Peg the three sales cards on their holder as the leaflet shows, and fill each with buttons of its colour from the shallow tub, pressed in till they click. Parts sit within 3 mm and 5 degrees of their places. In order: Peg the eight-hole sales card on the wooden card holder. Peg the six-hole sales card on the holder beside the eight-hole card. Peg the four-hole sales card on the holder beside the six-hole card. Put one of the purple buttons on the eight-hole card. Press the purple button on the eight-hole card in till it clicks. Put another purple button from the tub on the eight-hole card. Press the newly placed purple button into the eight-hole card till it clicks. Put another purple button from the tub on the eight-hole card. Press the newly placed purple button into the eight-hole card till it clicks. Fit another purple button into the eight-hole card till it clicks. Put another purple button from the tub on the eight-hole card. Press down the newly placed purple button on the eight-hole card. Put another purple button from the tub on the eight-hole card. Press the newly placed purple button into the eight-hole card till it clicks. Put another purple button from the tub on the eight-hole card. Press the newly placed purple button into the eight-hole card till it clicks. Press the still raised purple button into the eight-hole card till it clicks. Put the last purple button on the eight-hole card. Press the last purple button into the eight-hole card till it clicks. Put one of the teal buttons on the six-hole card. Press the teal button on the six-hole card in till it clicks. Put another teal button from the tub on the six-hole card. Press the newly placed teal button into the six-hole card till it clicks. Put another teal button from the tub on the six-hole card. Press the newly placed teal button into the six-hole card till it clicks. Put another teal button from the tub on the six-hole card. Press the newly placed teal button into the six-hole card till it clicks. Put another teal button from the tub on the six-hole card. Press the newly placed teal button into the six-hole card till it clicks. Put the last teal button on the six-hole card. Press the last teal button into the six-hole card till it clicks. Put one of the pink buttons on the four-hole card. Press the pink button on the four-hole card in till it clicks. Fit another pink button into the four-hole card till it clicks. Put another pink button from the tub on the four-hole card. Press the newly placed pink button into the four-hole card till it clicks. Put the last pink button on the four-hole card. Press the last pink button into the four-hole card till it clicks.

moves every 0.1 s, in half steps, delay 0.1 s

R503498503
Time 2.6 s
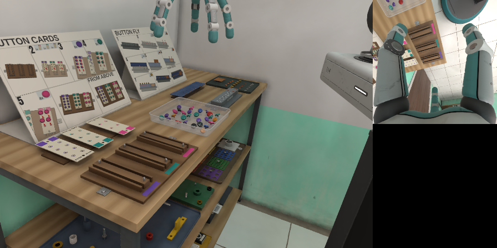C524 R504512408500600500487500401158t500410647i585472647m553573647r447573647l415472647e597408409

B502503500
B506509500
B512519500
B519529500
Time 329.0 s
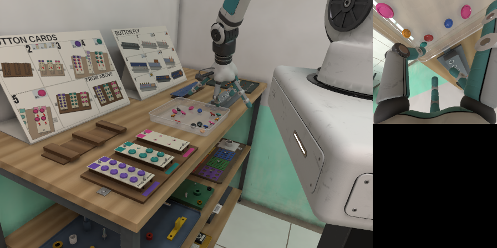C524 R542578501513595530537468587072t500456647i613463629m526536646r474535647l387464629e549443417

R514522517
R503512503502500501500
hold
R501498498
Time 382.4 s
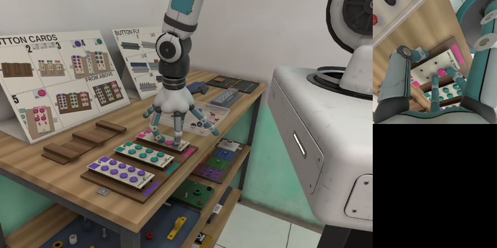C524 R498584427506599513462514408061t500463646i612463630m522532647r478532647l387463629e523429390

Rr500499500
hold
R502496501
R502488501
R504482501
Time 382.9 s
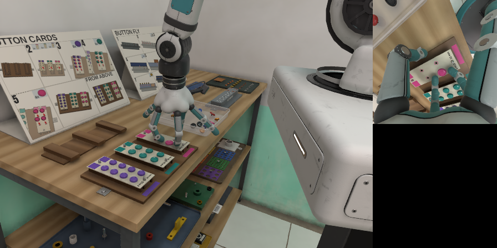C524 R498584427506599513462514408063t500461646i612463630m523532647r477532646l387463629e523429390

R504484501
R497490503
R476496509
R464500514
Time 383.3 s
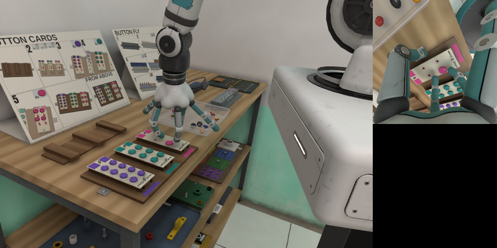C524 R498581428505599513462514408063t500461646i612463630m523532647r477532646l387463629e525427389

R476502509
R493504502
R503504499
R503506499
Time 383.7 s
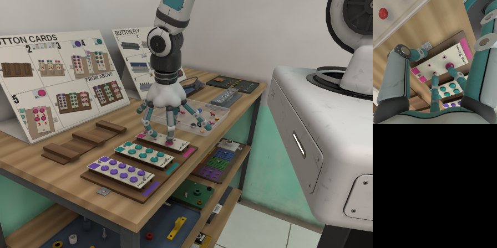C524 R493582429506599513462514408063t500461646i612463630m523532647r477532646l387463629e522429389

R503508499
R502508501
R502504501
hold
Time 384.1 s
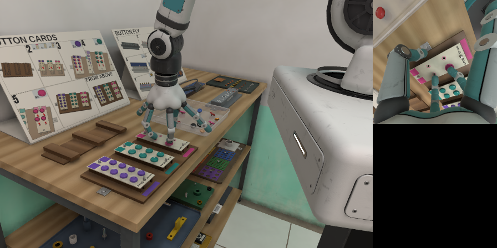C524 R493584429506599512462514408062t500461646i612463630m523532646r477532646l387463629e521430390

hold
hold
R506492521m500501502
R512482543504500499500t500501500r500499500
